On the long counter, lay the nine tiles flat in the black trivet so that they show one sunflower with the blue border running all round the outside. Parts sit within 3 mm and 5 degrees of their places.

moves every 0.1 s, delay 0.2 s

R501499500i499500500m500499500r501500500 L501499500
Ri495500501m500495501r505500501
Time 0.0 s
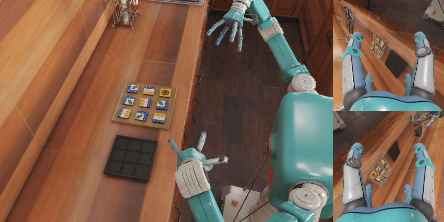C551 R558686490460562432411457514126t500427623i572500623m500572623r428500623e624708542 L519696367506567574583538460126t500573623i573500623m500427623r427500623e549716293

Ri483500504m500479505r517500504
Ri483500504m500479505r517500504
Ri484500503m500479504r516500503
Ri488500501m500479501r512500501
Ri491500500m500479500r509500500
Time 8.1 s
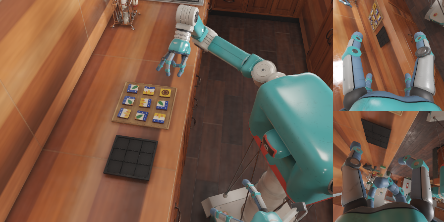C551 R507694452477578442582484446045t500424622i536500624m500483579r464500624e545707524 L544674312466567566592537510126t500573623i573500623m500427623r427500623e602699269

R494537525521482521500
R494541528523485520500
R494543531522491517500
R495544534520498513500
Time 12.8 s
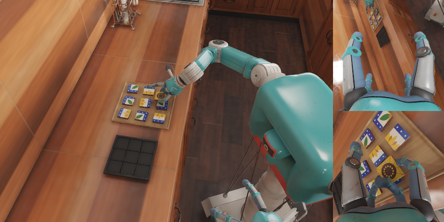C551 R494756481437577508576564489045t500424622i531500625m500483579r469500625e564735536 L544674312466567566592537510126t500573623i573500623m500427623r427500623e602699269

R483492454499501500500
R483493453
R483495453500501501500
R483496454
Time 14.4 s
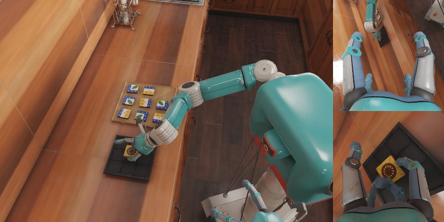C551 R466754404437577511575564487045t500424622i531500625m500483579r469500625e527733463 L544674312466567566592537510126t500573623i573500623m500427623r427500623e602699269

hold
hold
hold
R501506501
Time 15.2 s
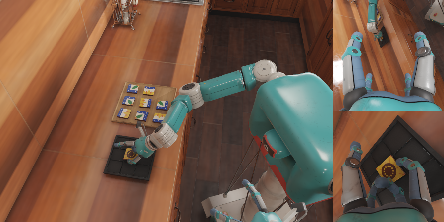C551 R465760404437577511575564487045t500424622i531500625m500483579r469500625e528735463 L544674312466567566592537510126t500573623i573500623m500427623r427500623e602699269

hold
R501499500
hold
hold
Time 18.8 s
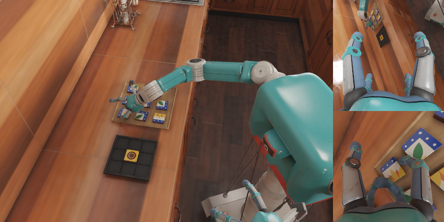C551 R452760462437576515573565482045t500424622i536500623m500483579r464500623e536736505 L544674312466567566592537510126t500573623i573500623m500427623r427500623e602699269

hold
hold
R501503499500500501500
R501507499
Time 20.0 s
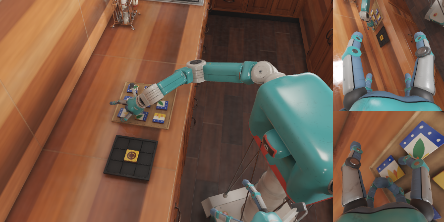C551 R452764462436575516573566482045t500424622i536500623m500483579r464500623e536738504 L544674312466567566592537510126t500573623i573500623m500427623r427500623e602699269

Ri496500501r504500501
hold
Ri495500501r505500501
Ri494500500r506500500
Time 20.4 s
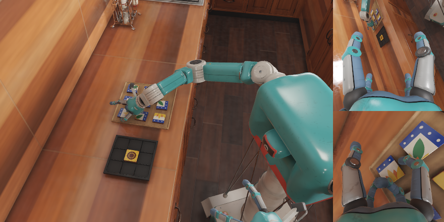C551 R452764462436575516573566482045t500424622i535500624m500483579r465500624e536738505 L544674312466567566592537510126t500573623i573500623m500427623r427500623e602699269

Ri494500500r506500500
Ri494500500r506500500
Ri494500500r506500500
Ri493500499r507500499
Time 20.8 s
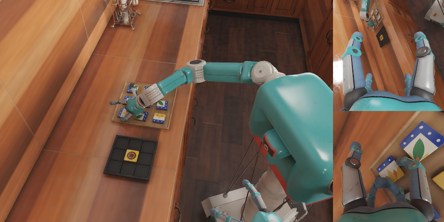C551 R452764462436575516573566482045t500424622i531500625m500483579r469500625e536738505 L544674312466567566592537510126t500573623i573500623m500427623r427500623e602699269

hold
hold
R501490497
R501480492
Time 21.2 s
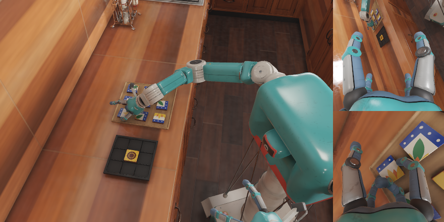C551 R452764462436575516573566482045t500424622i531500625m500483579r469500625e536738505 L544674312466567566592537510126t500573623i573500623m500427623r427500623e602699269

R500475477500499500500
R500476462
R500482453500498500500
R500487450
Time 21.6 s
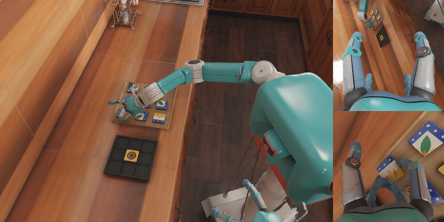C551 R452758457436575515573566482045t500424622i531500625m500483579r469500625e534736501 L544674312466567566592537510126t500573623i573500623m500427623r427500623e602699269

R500491449500498501500
R500493448500498501500
R500497447500498500500
R500500448500498500500
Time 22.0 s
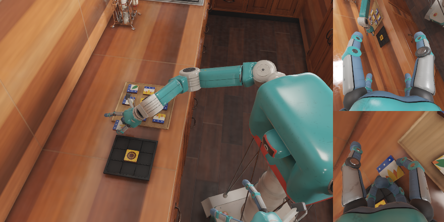C551 R452752432435575513573566484045t500424622i531500625m500483579r469500625e528732485 L544674312466567566592537510126t500573623i573500623m500427623r427500623e602699269

R501504454500498500500
R501507462
R501509476
R501509489499499501500
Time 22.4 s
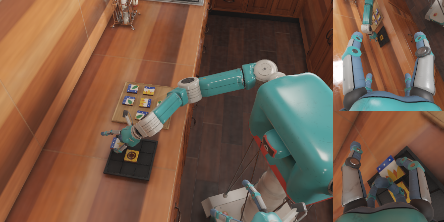C551 R452754411435575512574566487045t500424622i531500625m500483579r469500625e526729465 L544674312466567566592537510126t500573623i573500623m500427623r427500623e602699269

R500505498
R501502500
hold
hold
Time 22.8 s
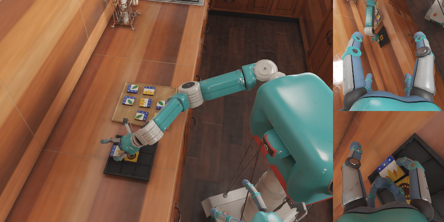C551 R451757406435575511574566487045t500424622i531500625m500483579r469500625e527730460 L544674312466567566592537510126t500573623i573500623m500427623r427500623e602699269

hold
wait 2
R501502501
R501506502
R501507501
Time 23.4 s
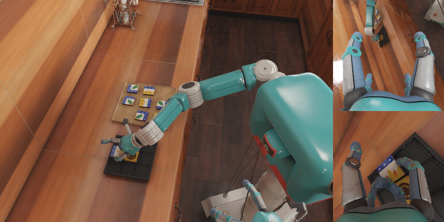C551 R452757406435575511574566487045t500424622i531500625m500483579r469500625e527730460 L544674312466567566592537510126t500573623i573500623m500427623r427500623e602699269

R501505500
R501502500
R501500500
hold
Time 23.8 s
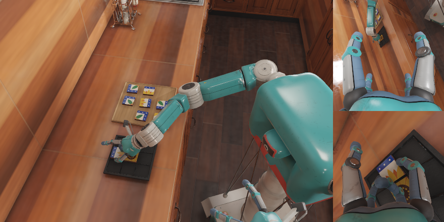C551 R452760406435575511574566487045t500424622i531500625m500483579r469500625e527732460 L544674312466567566592537510126t500573623i573500623m500427623r427500623e602699269

hold
hold
Ri506500500r494500500
Ri507500500r493500500
Ri507500500r493500500
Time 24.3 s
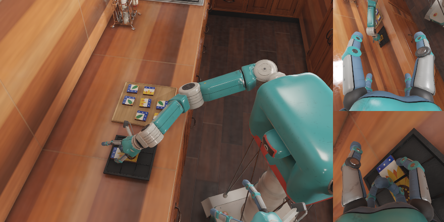C551 R452761406435575511574566487045t500424622i531500625m500483579r469500625e527732460 L544674312466567566592537510126t500573623i573500623m500427623r427500623e602699269

Ri503500499r496500499
Ri500500499r500500499
hold
Ri499500499r501500499
Ri500500499
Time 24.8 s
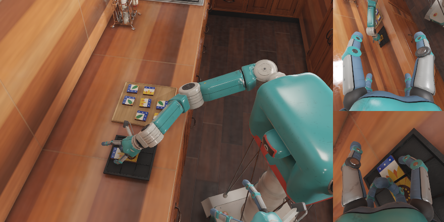C551 R452761406435575511574566487045t500424622i537500625m500483579r463500625e527732460 L544674312466567566592537510126t500573623i573500623m500427623r427500623e602699269

Rr500500499
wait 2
R501494501
R501488502
R504482510
R508480520
R513484535e499506534
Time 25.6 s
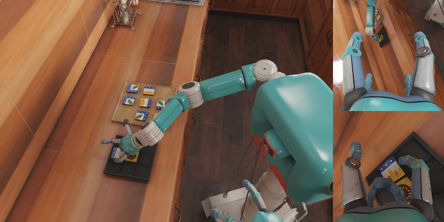C551 R452758407435575511574566487045t500424622i536500623m500483579r464500623e527731460 L544674312466567567592537510126t500573623i573500623m500427623r427500623e602699269

R517490547500499499500
R518494552
R518495552
R519497552501499500500
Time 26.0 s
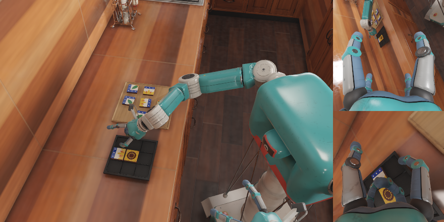C551 R458753424435575510574566487045t500424622i536500623m500483579r464500623e527733475 L544674312466567567592537510126t500573623i573500623m500427623r427500623e602699269

R519499552
R518500552500499499500
R518501552
R519503552500499499500e529501547
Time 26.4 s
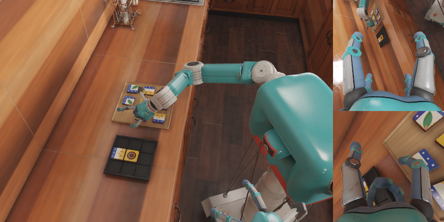C551 R464752444435575510574566488045t500424622i536500623m500483579r464500623e533736498 L544674312466567567592537510126t500573623i573500623m500427623r427500623e602699269

R518505550500498500500e532500544
R516508545
R514510538
R509511524500500499500
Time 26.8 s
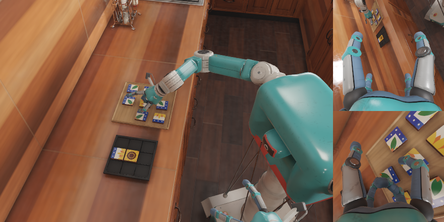C551 R473755469435576508575566490045t500424622i536500623m500483579r464500623e545736519 L544674312466567567592537509126t500573623i573500623m500427623r427500623e602699269

R504511511
R501507504
hold
hold
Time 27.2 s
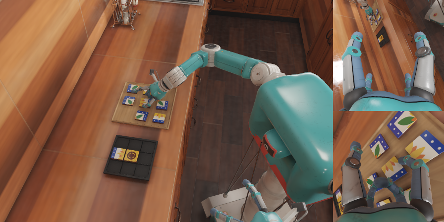C551 R476760478436576508576565490045t500424622i536500623m500483579r464500623e554735529 L544674312466567567592537510126t500573623i573500623m500427623r427500623e602699269

R501499500
hold
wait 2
R500504501500499500500
R500508501
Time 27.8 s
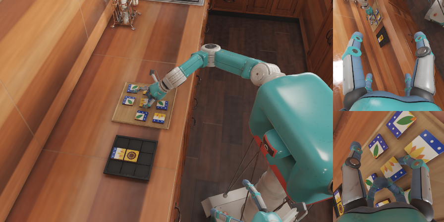C551 R476760478436576508576565490045t500424622i536500623m500483579r464500623e555735529 L544674312466567566592537510126t500573623i573500623m500427623r427500623e602699269

R501508501
R501506500499500500500
R501503500
R500501500
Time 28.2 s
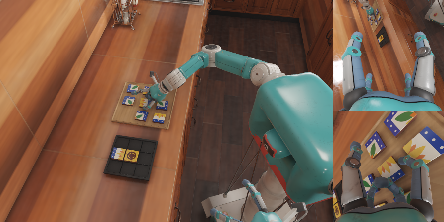C551 R476763478436576507576565491045t500424622i536500623m500483579r464500623e556736529 L544674312466567566592537510126t500573623i573500623m500427623r427500623e602699269

hold
hold
hold
Ri495500501r504500501
hold
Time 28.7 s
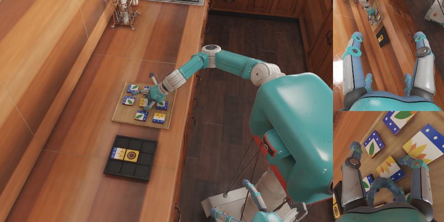C551 R476765478436576507576565490045t500424622i536500623m500483579r464500623e556737529 L544674312466567566592537510126t500573623i573500623m500427623r427500623e602699269

Ri495500501r505500501
R501499500i495500501r506500500
Ri495500501r506500500
Ri494500500r507500500
hold
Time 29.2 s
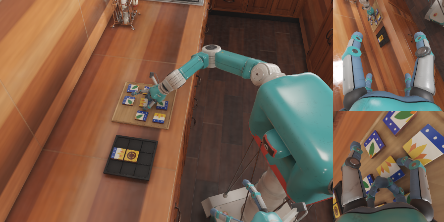C551 R476764478436576507576565490045t500424622i532500625m500483579r468500624e556737529 L544674312466567566592537510126t500573623i573500623m500427623r427500623e602699269

Ri494500499r507500499
hold
hold
R501491497
R501482492
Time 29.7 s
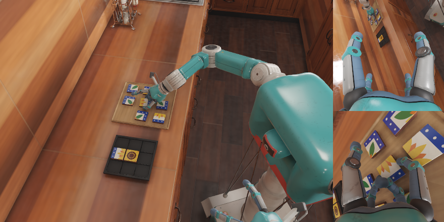C551 R476764478436576507576565490045t500424622i532500626m500483579r470500625e556737529 L544674312466567566592537510126t500573623i573500623m500427623r427500623e602699269

R501478478
R502479463500501500500
R502482454e470507464
R503487451500501500500
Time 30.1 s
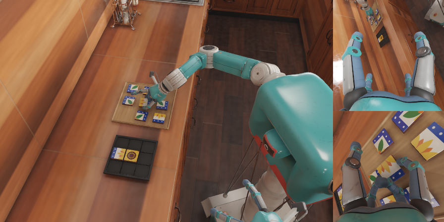C551 R476758471436576507576565490045t500424622i532500626m500483579r470500625e552735527 L544674312466567566592537510126t500573623i573500623m500427623r427500623e602699269

R503491450500501500500
R503492450500502500500
R503494449
R503495449500501500500
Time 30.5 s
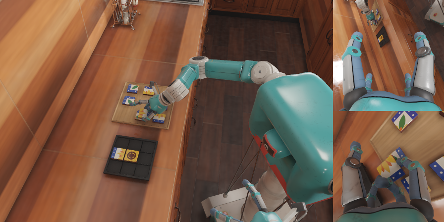C551 R477753450436576508576564489045t500424622i532500626m500483579r470500625e539738510 L544674312466567566592537510126t500573623i573500623m500427623r427500623e602699269

R503496449
R503498449499501501500
R503500449e491501451
R502501450500501500500
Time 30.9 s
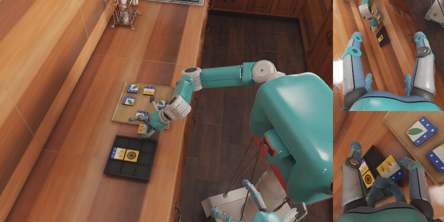C551 R478752427436576509575564488045t500424622i532500626m500483579r470500625e530737490 L544674312466567566592537510126t500573623i573500623m500427623r427500623e602699269

R502504455500501500500
R503506463500501500500
R503509478
R501509490
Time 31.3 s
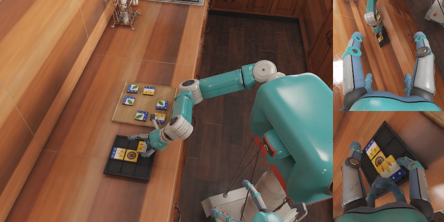C551 R479754406436576511575565486045t500424622i532500626m500483579r470500625e528737469 L544674312466567566592537510126t500573623i573500623m500427623r427500623e602699269

R500505497
R501501500
hold
hold
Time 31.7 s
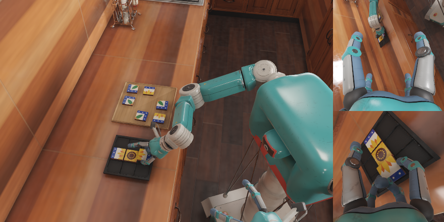C551 R479757401436576511575565486045t500424622i532500626m500483579r470500625e528737463 L544674312466567566592537510126t500573623i573500623m500427623r427500623e602699269

hold
R501501499
R502503498
R502505498
R501506499
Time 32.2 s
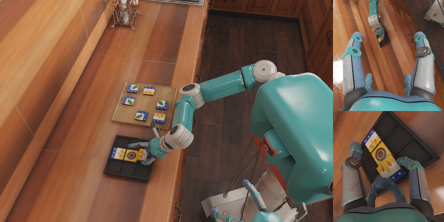C551 R479757401436576511575564486045t500424622i532500626m500483579r470500625e528738463 L544674312466567566592537510126t500573623i573500623m500427623r427500623e602699269

R501506500
R501504500
R501502500
R501501501
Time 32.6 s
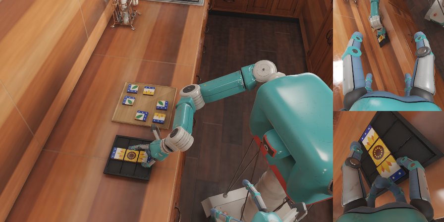C551 R479761401436576511575564486045t500424622i532500626m500483579r470500625e529739463 L544674312466567566592537510126t500573623i573500623m500427623r427500623e602699269

hold
hold
hold
Ri503500500r493500500
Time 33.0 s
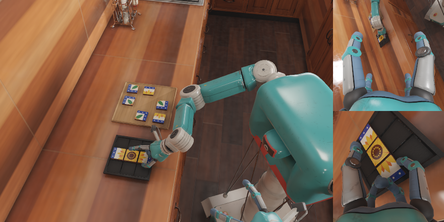C551 R479762401436576511575565486045t500424622i532500626m500483579r470500625e529740463 L544674312466567566592537510126t500573623i573500623m500427623r427500623e602699269

Ri505500500
Ri506500500r493500500
Ri505500500
Rr499500500
Ri501500501r501500500
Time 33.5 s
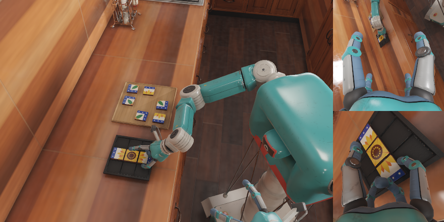C551 R479762401436576511575565486045t500424622i534500626m500483579r465500625e529740463 L544674312466567566592537510126t500573623i573500623m500427623r427500623e602699269

Ri498500501r502500500
Ri495500501
Ri494500501
Ri493500500
Ri492500499
Ri496500498
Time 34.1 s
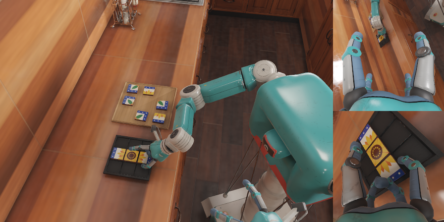C551 R480761401436576511575565486045t500424622i535500627m500483579r465500625e529740463 L544674312466567566592537510126t500573623i573500623m500427623r427500623e602699269

Ri500500499
Ri503500499
Ri505500499
R501498500i505500499
R501493500i505500500
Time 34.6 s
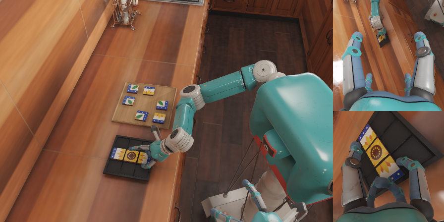C551 R479762401436576511575565486045t500424622i533500625m500483579r465500625e529740463 L544674312466567566592537510126t500573623i573500623m500427623r427500623e602699269

R500488502i502500500
R499484509i500500499r499500499
R497482519
R494485533
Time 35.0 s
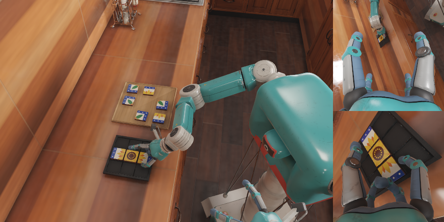C551 R479760401436576511575564486045t500424622i537500625m500483579r465500625e529739463 L544674312466567566592537510126t500573623i573500623m500427623r427500623e602699269

R492489545i500500499r499500499
R492493550500499501500
R491495550e507503544
R491496550e510503542
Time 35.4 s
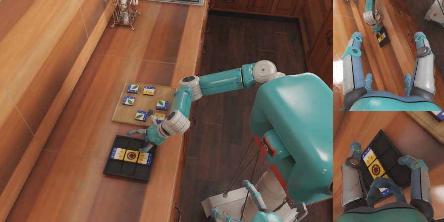C551 R476753417436576510575565486045t500424622i536500624m500483579r464500624e528737475 L544674312466567567592537510126t500573623i573500623m500427623r427500623e602699269

R491497550
R491497550500499500500
R492498550
R492498550
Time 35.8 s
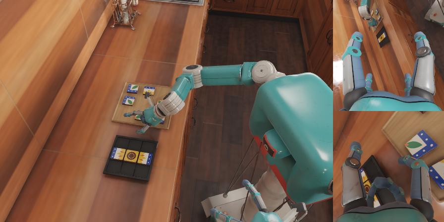C551 R472753439436576510575565487045t500424622i536500623m500483579r464500624e532737494 L544674312466567567592537510126t500573623i573500623m500427623r427500623e602699269

R491499549
R491500549500499501500
R491500550
R491501550e521495528
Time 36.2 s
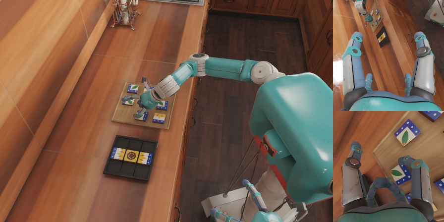C551 R467753461436576509575565487045t500424622i536500623m500483579r464500624e539735512 L544674312466567567592537510126t500573623i573500623m500427623r427500623e602699269

R491502550e520495524
R491503549501499500500e520495522
R491504548e519493520
R493508543
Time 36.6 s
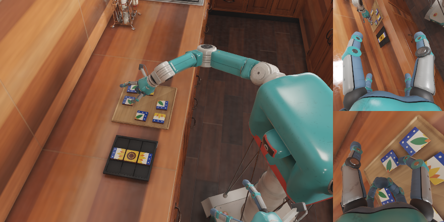C551 R463754483435576509575565488045t500424622i536500623m500483579r464500624e549732525 L544674312466567567592537510126t500573623i573500623m500427623r427500623e602699269

R494509536
R496510522500500501500
R499510510
R500506503500500500500
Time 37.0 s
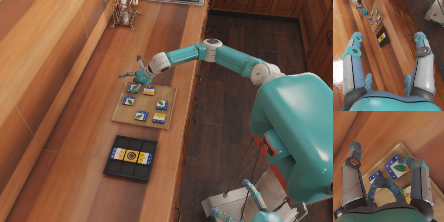C551 R460758500435575509575566489045t500424622i536500623m500483579r464500624e556730532 L544674312466567566592537510126t500573623i573500623m500427623r427500623e602699269

hold
R501499500
hold
hold
hold
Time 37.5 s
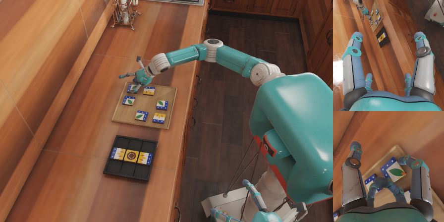C551 R459761502435575508575566489045t500424622i536500623m500483579r464500624e557730532 L544674312466567566592537510126t500573623i573500623m500427623r427500623e602699269

R501503500
R501507499
R501508499
R501505500
R501503501
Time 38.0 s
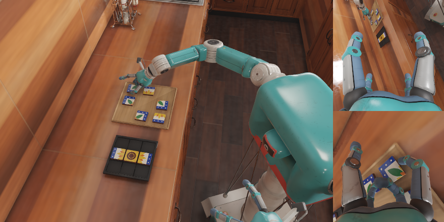C551 R460762502435575509575566489045t500424622i536500623m500483579r464500624e557731532 L544674312466567566592537510126t500573623i573500623m500427623r427500623e602699269

hold
R501500500
hold
hold
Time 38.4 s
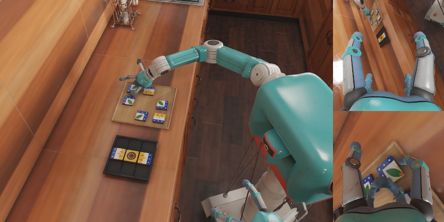C551 R460765502435575508575566489045t500424622i536500623m500483579r464500624e558732532 L544674312466567566592537510126t500573623i573500623m500427623r427500623e602699269

hold
Ri496500501r505500501
hold
Ri495500501r505500501
Ri494500500r507500500
Ri494500500r507500499
